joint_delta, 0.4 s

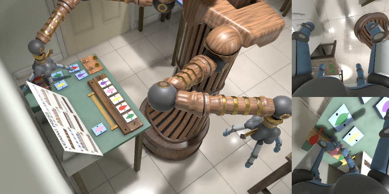R joints 40 93 -109 75 98 -73 -61, 807 -311 67, 0 0 -100, -7 100 0, 14, tips 0 -17 178, 146 0 158, 0 17 178, -146 0 157. L joints 15 107 72 132 -114 -91 -17, 148 626 345, 0 0 -100, 68 -74 0, 195, tips 0 110 179, 110 0 179, 0 -110 179, -110 0 179. Torso joints 282. Camera 831 803 1383, -31 -47 -83, -88 48 6

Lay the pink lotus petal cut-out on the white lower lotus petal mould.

R486481496488483511494501t500500500i500500500m500500500r500500501
